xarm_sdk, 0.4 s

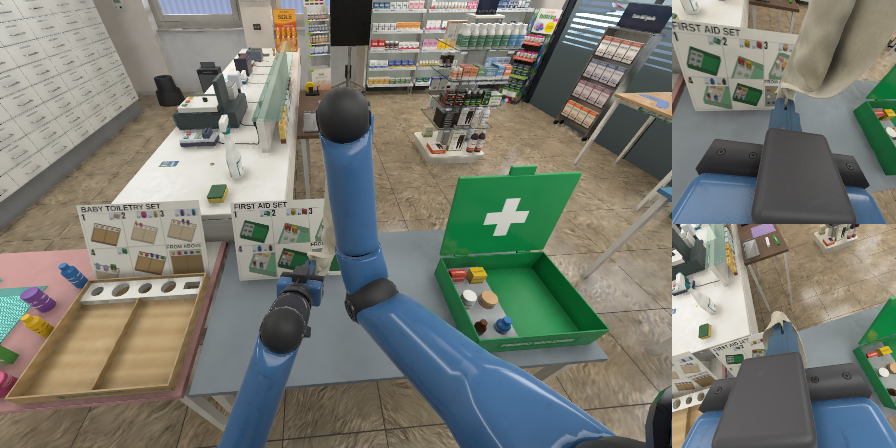R 680 -78 1388, 85 -14 -50, -16 -99 0, 2. L 540 25 1106, 90 -20 -38, -21 -98 0, 2. Base. Camera 113 -6 1647, 73 -6 -68, -8 -100 0
right.set_servo_cartesian([680.3, -78.0, 1388.3, -179.9, -60.1, -9.5])
right.set_gripper_position(16)
left.set_servo_cartesian([540.4, 24.8, 1105.7, 179.7, -67.7, -12.1])
left.set_gripper_position(17)
base.move(0.0, 0.0, 0.0)

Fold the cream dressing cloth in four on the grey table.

right.set_servo_cartesian([680.0, -114.5, 1340.5, -179.8, -60.1, -6.8])
right.set_gripper_position(0)
left.set_servo_cartesian([565.1, 106.4, 1150.5, 180.1, -65.7, -8.6])
left.set_gripper_position(0)
base.move(0.0, 0.1, 0.0)
